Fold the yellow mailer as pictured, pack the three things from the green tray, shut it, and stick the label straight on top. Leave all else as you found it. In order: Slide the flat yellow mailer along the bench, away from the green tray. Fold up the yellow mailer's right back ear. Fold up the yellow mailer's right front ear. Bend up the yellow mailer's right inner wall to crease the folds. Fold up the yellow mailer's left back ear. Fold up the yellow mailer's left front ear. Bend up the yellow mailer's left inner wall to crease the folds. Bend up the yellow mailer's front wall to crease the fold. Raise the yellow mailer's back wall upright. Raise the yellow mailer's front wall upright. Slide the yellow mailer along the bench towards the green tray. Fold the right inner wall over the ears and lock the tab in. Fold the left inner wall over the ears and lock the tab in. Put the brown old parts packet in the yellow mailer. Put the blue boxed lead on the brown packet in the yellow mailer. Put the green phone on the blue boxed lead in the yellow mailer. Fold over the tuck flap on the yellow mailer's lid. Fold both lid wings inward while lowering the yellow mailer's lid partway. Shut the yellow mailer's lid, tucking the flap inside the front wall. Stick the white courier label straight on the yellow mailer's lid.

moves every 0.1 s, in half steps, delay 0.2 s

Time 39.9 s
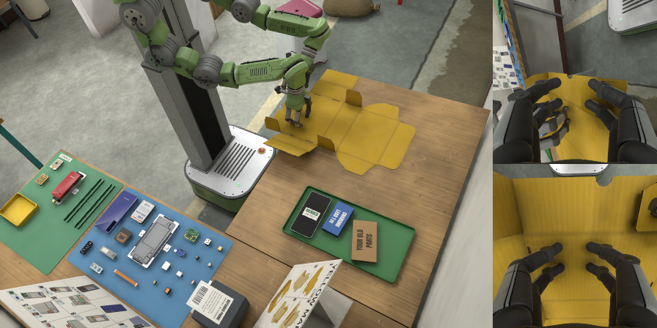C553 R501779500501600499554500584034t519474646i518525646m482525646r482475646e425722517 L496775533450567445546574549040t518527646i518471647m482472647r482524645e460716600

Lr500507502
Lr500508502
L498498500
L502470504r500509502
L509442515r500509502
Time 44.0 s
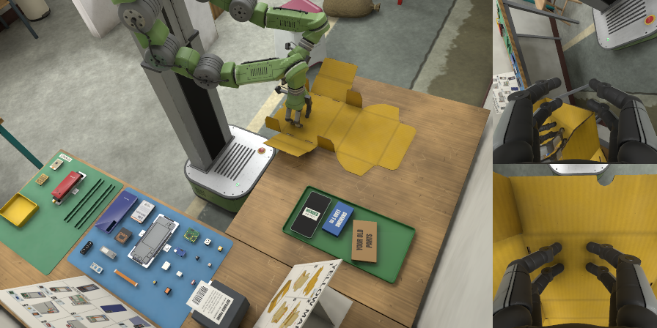C553 R501779500501600499554500584035t519474646i518525645m482525646r482474646e426722517 L490778551440566455554575539041t518528646i518471647m482472647r482528646e458717603

L522480475
L513462489500496498500
L508454493500492500500
Rt500500501i500501501m500501501r500500501 L513452489500488500500
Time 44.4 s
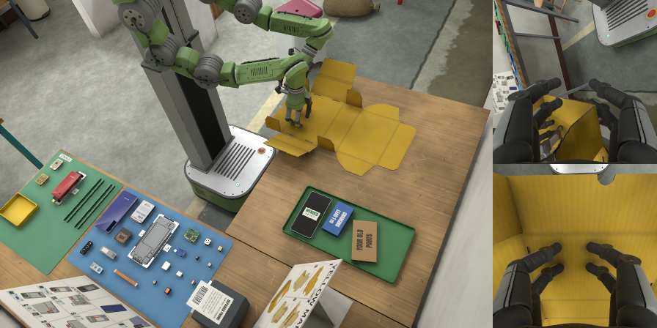C553 R501779500501600499554501584035t519473646i518525645m482525645r482474646e426722517 L493778545440567456554574539041t518528646i518471647m482472647r482529646e462718600

L519454485500488500500r500496500
L525458482500488500500r500493499
L531464478500488500500r500491499
L536468474500488500500r500490498
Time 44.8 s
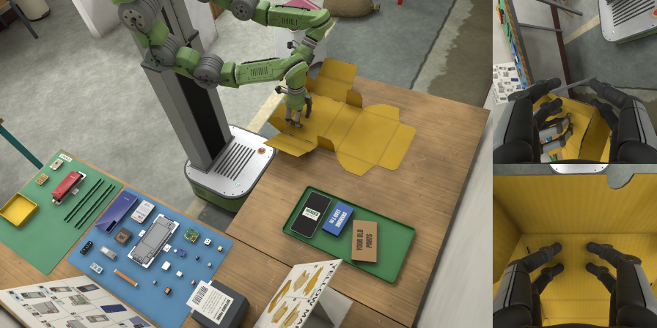C553 R501779500501600499554501584035t519474646i518525645m482525645r482474646e426722517 L495769543444567451551574543041t518528646i518471647m482472647r482534648e460715601

L538474472500488498500r500489498
L536484474500490498500r500489498
L523492481
Lr500492498
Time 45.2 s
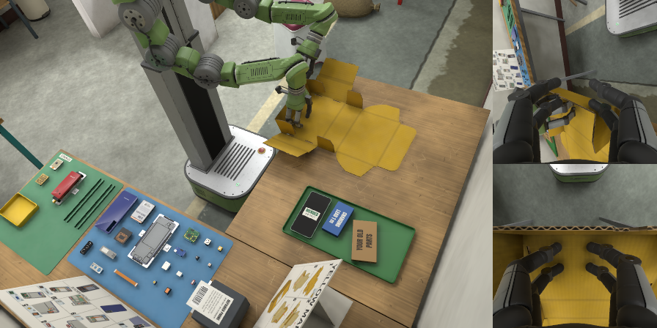C553 R501779500501600499554501584035t519474646i518525645m482525645r482474646e426722517 L502762538449567446546574548041t518528646i518471647m482472647r482529647e464712600

hold
Lr500495499
L504502496500500500500r500497499
hold
Rm500502501 L500502498r500498500
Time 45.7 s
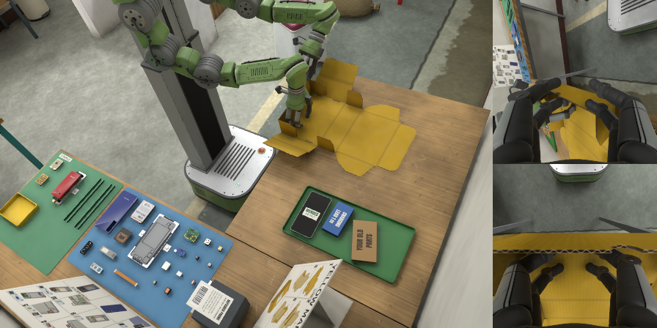C553 R501779500501600499554501584035t519474646i518525645m482525645r482474646e426722517 L504761537449567445546574549041t518528646i518471647m482472647r482525646e465712599

L485494509500504498500r500499500
L477484523502508496500
L494458534513504489500r500499500
R492536501 L524440534523496481500r500501501e486478505
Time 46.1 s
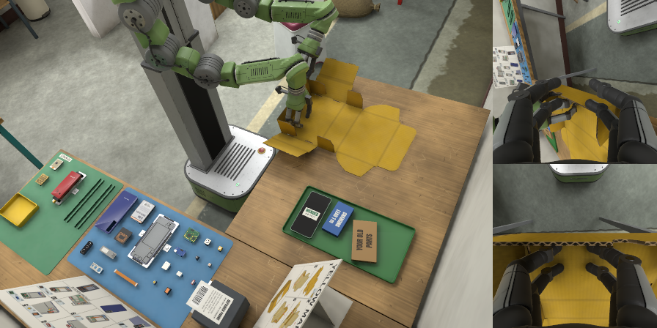C553 R501779500501600499554501584035t519474646i518525645m482525645r482474646e426722517 L502760539449567446547574548041t518528646i518471647m482472647r482525646e464712600

R492532501 L556462500532490476500r500503501
R492526501 L581496463536488474500
R492520501r500499501 L590510448538486472500r500502500
R492512501i500502501 L590512446540484471500
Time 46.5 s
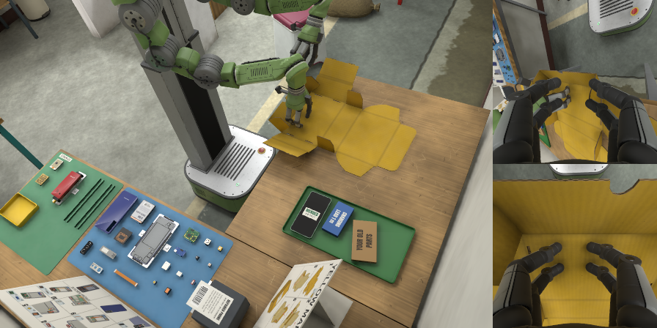C553 R501779500501600499554501584035t519474646i518525645m482525645r482474646e426722517 L512752541465585460555553565041t518528646i518471647m482472647r482526647e465708597

R492506501t500499501 L588510444538486470500r500501500
R492498501 L586510445534488472500m500499500
R494488502 L582516443530490474500
R502480498 L578522441523494479500
